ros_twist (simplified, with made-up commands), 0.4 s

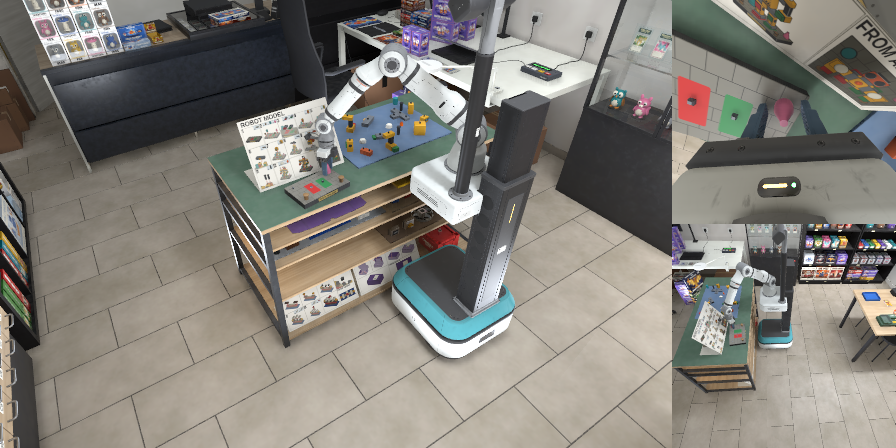R 438 431 41, 1 0 -100, 61 -79 0, 47. Base. Camera -994 1189 1120, 66 -36 -65, -51 -86 -4

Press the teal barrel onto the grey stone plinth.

twist: {linear: {x: 0.055, y: -0.086, z: 0.135}, angular: {x: 0.03, y: -0.04, z: -0.06}}
gripper: {position: 0.047}
cmd_vel: {linear: {x: 0.000, y: 0.000}, angular: {z: 0.000}}
